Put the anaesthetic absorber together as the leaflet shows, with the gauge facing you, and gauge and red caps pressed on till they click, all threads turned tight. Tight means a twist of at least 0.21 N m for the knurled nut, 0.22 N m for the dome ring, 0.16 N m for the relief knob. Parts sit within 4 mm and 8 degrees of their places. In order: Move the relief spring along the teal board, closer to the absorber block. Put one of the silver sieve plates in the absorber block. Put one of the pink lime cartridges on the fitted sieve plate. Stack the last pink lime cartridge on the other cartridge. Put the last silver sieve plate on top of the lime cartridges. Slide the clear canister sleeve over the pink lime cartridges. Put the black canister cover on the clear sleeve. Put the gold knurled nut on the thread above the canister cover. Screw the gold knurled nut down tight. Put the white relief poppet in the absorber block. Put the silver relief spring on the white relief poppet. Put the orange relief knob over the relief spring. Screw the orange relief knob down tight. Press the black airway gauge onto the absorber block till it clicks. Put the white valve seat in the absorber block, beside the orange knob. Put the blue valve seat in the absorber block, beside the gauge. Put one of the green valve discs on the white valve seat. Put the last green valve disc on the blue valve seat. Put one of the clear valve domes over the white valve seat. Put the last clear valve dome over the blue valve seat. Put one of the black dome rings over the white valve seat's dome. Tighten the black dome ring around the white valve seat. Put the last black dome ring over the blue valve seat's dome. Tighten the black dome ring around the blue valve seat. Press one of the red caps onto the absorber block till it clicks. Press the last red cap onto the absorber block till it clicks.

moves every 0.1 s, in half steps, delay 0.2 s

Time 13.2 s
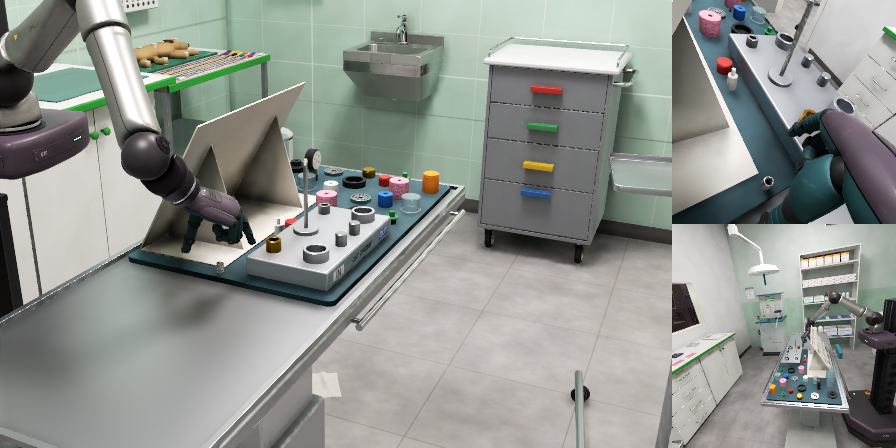C522 R449638575494596526596498527072t515488623i515606624m507544574r490540566l479539559e393531607

hold
hold
hold
hold
hold
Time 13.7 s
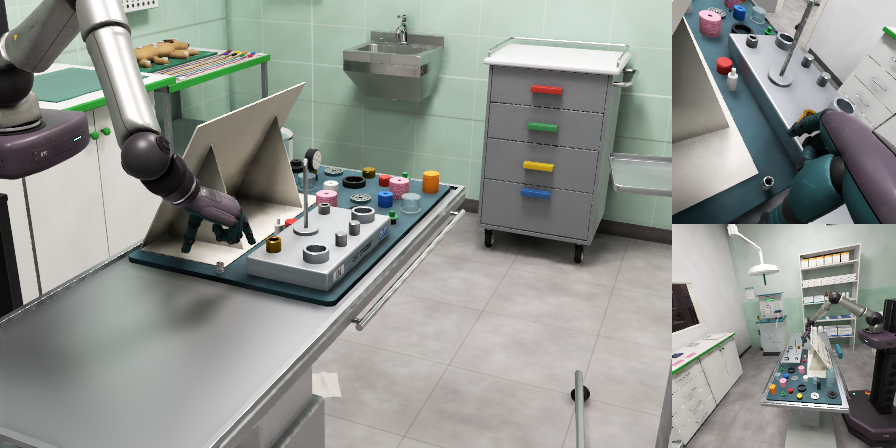C522 R449638575494596526596498527072t515488623i515606624m507544574r490540566l479539559e393531607

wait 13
R496466502502496501500t500505502i499490502e500490512
R496434502503494502500t500512501i499482498e493474519
R492398505503494502500t500511501i500484496e482458526
R489382507505494503500t500511500i500487487e472448530
R486372512i500495493e466442533
